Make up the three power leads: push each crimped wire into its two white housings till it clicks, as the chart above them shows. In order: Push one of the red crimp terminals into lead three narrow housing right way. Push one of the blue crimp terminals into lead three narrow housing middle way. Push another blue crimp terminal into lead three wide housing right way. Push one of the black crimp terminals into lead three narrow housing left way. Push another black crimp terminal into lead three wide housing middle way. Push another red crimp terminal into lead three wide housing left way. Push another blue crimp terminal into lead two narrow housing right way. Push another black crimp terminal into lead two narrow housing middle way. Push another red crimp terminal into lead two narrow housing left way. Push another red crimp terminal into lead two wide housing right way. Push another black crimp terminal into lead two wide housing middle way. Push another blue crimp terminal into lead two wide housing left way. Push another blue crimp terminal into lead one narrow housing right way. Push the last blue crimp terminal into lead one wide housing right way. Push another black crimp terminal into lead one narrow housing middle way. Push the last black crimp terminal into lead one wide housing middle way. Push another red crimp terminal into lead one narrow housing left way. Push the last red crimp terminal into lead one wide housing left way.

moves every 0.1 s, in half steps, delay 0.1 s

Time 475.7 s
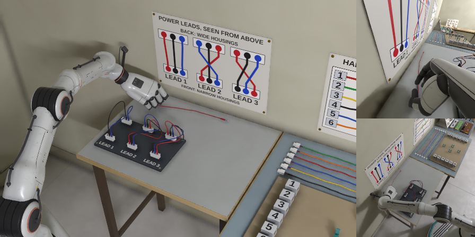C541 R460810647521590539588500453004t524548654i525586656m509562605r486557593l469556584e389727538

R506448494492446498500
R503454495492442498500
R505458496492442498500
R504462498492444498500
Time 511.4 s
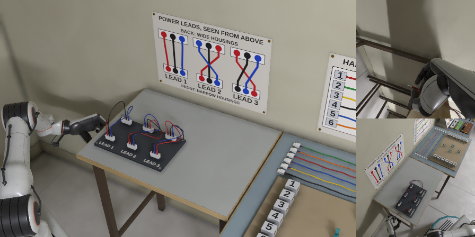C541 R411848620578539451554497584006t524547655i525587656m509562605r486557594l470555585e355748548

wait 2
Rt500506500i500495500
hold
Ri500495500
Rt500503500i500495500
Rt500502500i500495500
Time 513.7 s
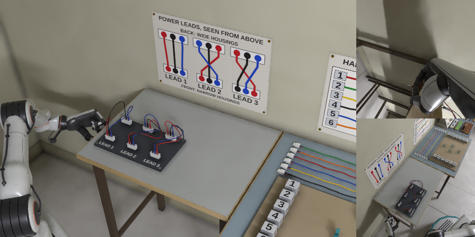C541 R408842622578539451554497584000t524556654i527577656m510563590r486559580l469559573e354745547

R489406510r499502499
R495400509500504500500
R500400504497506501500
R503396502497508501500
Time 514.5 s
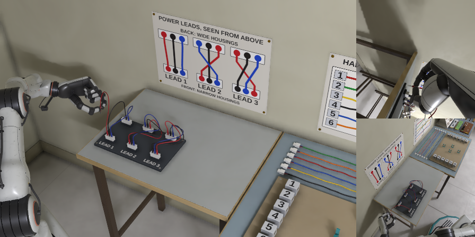C541 R408801624575539446559499581000t524556654i527577656m510564589r485561579l469560572e357726539

R582478465498506499500
R577496465498504499500
R561508469
R546514474
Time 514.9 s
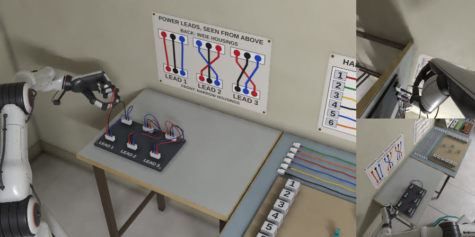C541 R425794618572538443562500578000t524556654i527577656m510564589r485561579l469560572e364718535

R529510482
R512504491
hold
hold
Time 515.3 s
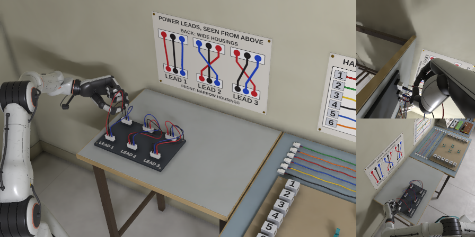C541 R431797614573538443562500578000t524556654i527577656m510564589r485561579l469560572e367716534

hold
hold
Rt502508497
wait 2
R501502491509500489500
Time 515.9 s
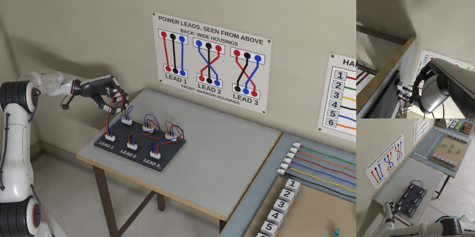C541 R431797614573538443562500578000t524556654i527577656m510564589r485561579l469560572e367716534

R502508485517500480500
R502514480516500477500
R503514483513500482500
R502510489506500490500
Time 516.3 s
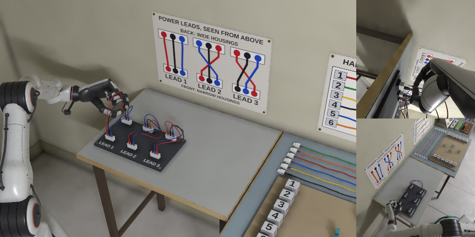C541 R432799612577535446561485578000t524556654i527577656m510564589r485561579l469560572e366717534

R500502496
hold
R499498497500502500500
hold
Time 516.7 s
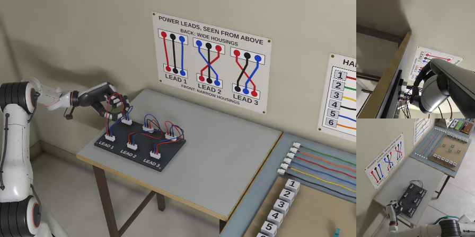C541 R432800611578533447560480577000t524556654i527577656m510564589r485561579l469560572e366718535

hold
hold
R499498497501500498500
R497500498
R497500498501500498500
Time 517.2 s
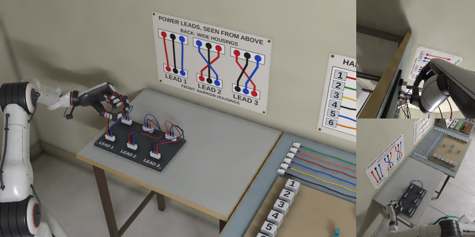C541 R432800611578533447561480577000t524556654i527577656m510564589r485561579l469560572e366719535

R498500499
R499502497
R499502497
R499502497
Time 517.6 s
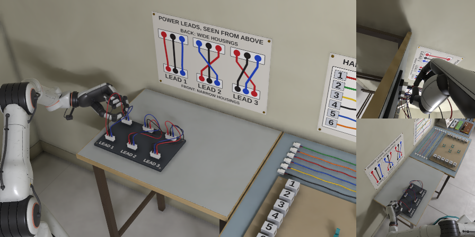C541 R432801611578532447561479577000t524556654i527577656m510564589r485561579l469560572e365719536

hold
R499498497
hold
hold
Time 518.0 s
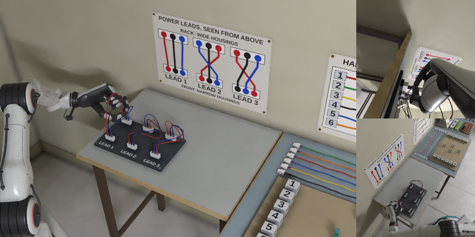C541 R432801611578532447561479577000t524556654i527577656m510564589r485561579l469560572e365719536

hold
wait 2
Rt503508496
R501498498
R502498497
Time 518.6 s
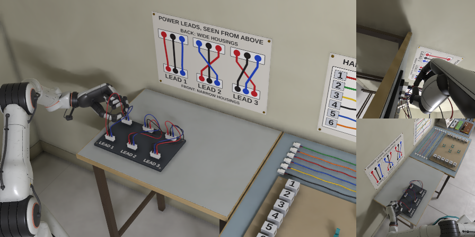C541 R432801611578532447561479577000t525556654i527577656m510564589r485561579l469560572e365719536

R504498498
hold
R504500498
hold
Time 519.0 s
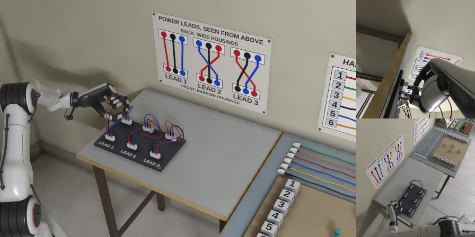C541 R432801611578532447561479577000t525556654i527577656m510564589r485561579l469560572e366719536

R502498497
hold
hold
R499500497
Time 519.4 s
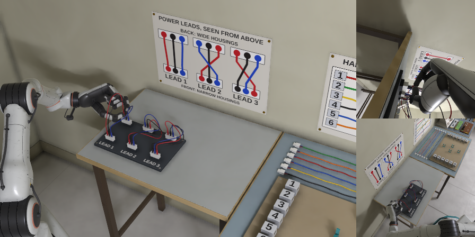C541 R433801611578532447561479577000t525556654i527577656m510564589r485561579l469560572e366719536

R498498499
R498498499
hold
R499500497
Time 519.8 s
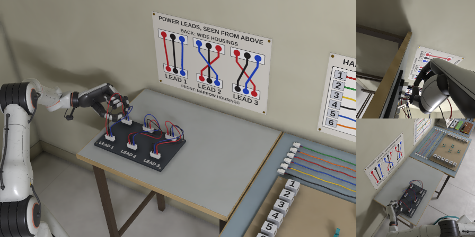C541 R432801611578532447561479577000t525556654i527577656m510564589r485561579l469560572e366719536

hold
hold
hold
hold
R499498497
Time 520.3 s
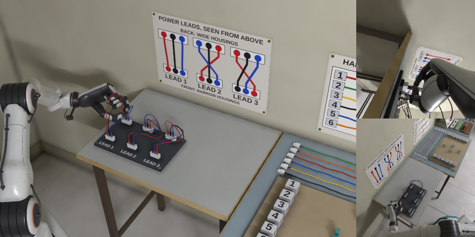C541 R432801611578532447561479577000t525556653i527577656m510564589r485561579l469560572e366719536

R497498498
hold
hold
R497498498t502505499i501494497
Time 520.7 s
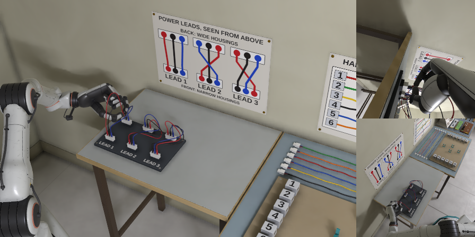C541 R432801611578532447561479577000t525556654i527577656m510564589r485561579l469560572e365719536

Rt501502500i500496498
hold
R499500497t501503499
R498498499
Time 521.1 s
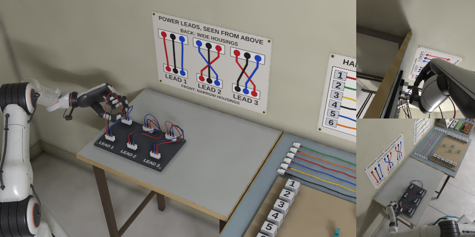C541 R431801612578532447561479577000t525555655i526577657m510564589r485561579l469560572e365719536

hold
R499498497t500504498
hold
R502500497
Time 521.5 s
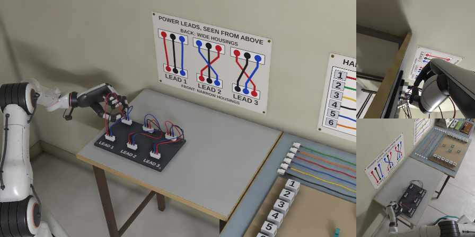C541 R431801612578532447561479577000t525555654i526577657m510564589r485561579l469560572e365720536

hold
hold
Rt501505498i501495498
Rt501506497i501494497
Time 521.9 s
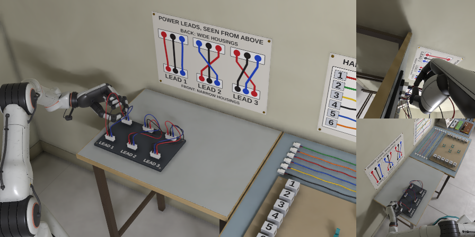C541 R431801612578532447561479577000t524555654i526577657m510564589r485561579l469560572e365720536

Rt501507497i501493496
Rt501508497i501492496
Rt502508496i502491495
Rt502509496
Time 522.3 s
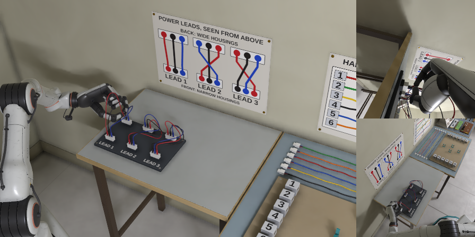C541 R431801612578532447561479577000t524556654i526577656m510564589r485561579l469560572e365720536

R499496497
hold
R501494498t501507497i501492496
R501494498t501504499i501495498
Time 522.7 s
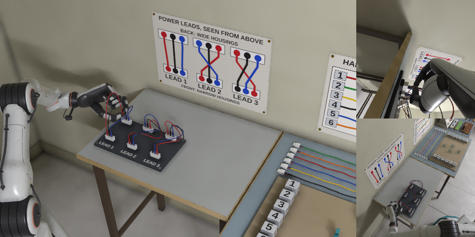C541 R431801611578532447561479577000t524556654i527577656m510564589r485561579l469560572e365719536

Rt501503499i501496498
hold
hold
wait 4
R501496498501500505500
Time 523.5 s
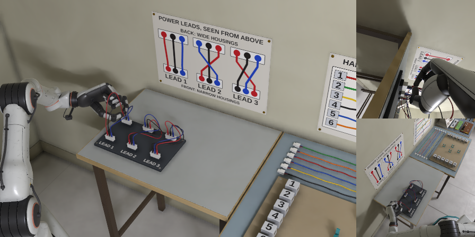C541 R431801612578532447561479577000t525555655i527577657m510564589r485561579l469560572e365719536

R501496498502500513500
R501496498503500514500i500495497
R498496499504500512500
R498496499502500508500
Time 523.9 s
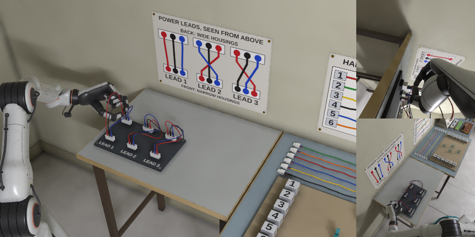C541 R431801612576538447562483577000t525555655i527577657m510564589r485561579l469560572e366717534

Ri501496498
hold
hold
hold
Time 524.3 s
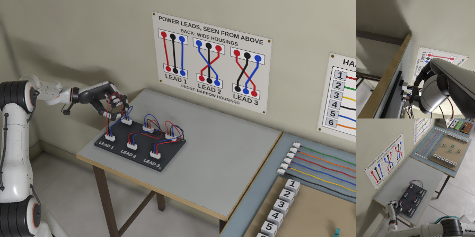C541 R431801612575541447563484576000t525555654i526577657m510564589r485561579l469560572e366716533

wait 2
R499500497
hold
R499500497
R501500498
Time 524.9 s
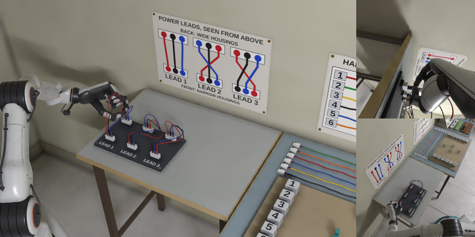C541 R431801612575541447563484576000t525555654i526577657m510564589r485561579l469560572e366716533

R501502498
R499502497
R499502497
hold
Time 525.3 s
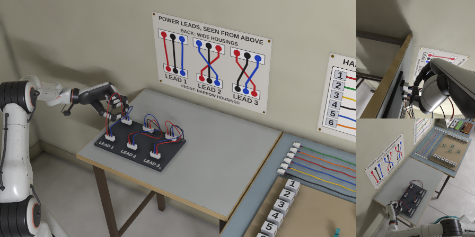C541 R431802612575541447563484576000t525555654i527577657m510564589r485561579l469560572e366716533

R501502498
hold
R499502497
R499502497t501505498i501495497
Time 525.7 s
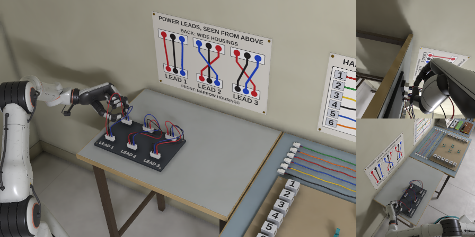C541 R431802612575541447563484576000t524555654i526577657m510564589r485561579l469560572e366717534

R499498497t501506497i501493496
hold
Rt502507497
R501498498
